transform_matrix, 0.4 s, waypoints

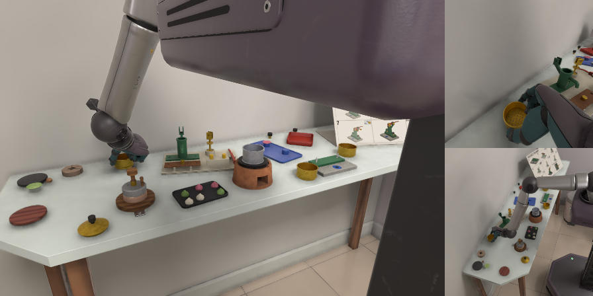R 675 192 29, 55 30 -78, 49 -87 0, 37, tips 15 11 125, 15 83 126, 6 43 75, -10 40 66, -21 39 60. Base. Camera -145 239 352, 85 -39 -36, -42 -91 0
matrix: 0.683 0.486 0.545 0.675 0.381 -0.874 0.302 0.192 0.623 0.001 -0.782 0.029; gripper: 0.037; thumb: 0.015 0.011 0.125; index: 0.015 0.083 0.126; middle: 0.006 0.043 0.075; ring: -0.010 0.040 0.066; little: -0.021 0.039 0.060
base: 0.000 0.000 0.000

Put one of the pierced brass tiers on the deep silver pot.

gripper: 0.020; thumb: 0.016 0.025 0.123; index: 0.016 0.068 0.124; middle: 0.006 0.043 0.069; ring: -0.010 0.040 0.061; little: -0.020 0.040 0.055
